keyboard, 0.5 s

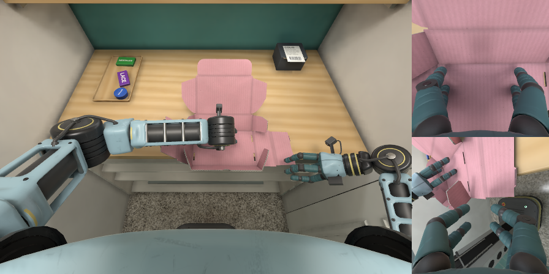R 271 539 199, -76 64 15, 62 77 -12, 35, tips 19 -25 131, 19 26 131, -19 26 131, -19 -25 131. L 40 563 336, 2 88 47, 100 0 -3, 112, tips 19 66 131, 19 -65 131, -19 -67 131, -19 66 131. Base. Head 0 60. Camera 586, 0 86 51, 100 0 0

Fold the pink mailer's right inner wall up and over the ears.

R> d1 f31 w21
